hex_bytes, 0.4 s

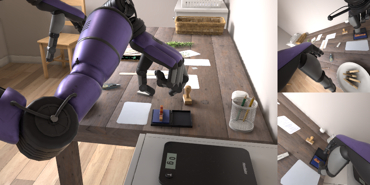R 77 456 948, -2 100 -2, 100 2 -8, 26, tips 28 45 201, 28 119 202, 11 76 129, -18 70 115, -38 68 104. L -274 355 1147, 0 100 0, -82 0 -57, 168, tips 26 19 216, 37 -183 218, 7 -183 219, -22 -184 213, -49 -181 180. Camera 551, -1 43 90, 100 1 0

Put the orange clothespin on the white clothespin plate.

8087FE86E7FA7F381FD1D8007F27F68008008008008008008008008008068027F28007FF800800800800000800800800800800800800800800800800800800800800
